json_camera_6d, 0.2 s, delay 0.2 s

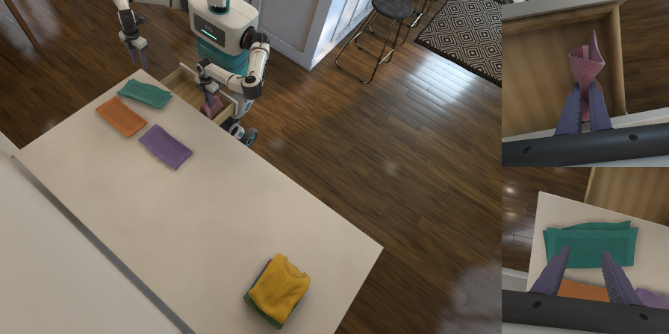R -556 -519 1528, -9 47 88, 84 51 -19, 53. L -230 -351 1677, -3 51 86, 77 56 -31, 11. Base. Camera 2128, 9 -47 -88
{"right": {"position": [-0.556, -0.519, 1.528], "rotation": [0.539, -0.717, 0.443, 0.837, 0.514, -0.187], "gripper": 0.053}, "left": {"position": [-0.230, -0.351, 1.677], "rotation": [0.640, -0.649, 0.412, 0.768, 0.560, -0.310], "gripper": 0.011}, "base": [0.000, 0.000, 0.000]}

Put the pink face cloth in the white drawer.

{"right": {"position": [-0.556, -0.519, 1.528], "rotation": [0.539, -0.717, 0.443, 0.837, 0.514, -0.187], "gripper": 0.053}, "left": {"position": [-0.238, -0.349, 1.693], "rotation": [0.643, -0.647, 0.409, 0.765, 0.524, -0.374], "gripper": 0.005}, "base": [0.000, 0.000, 0.000]}
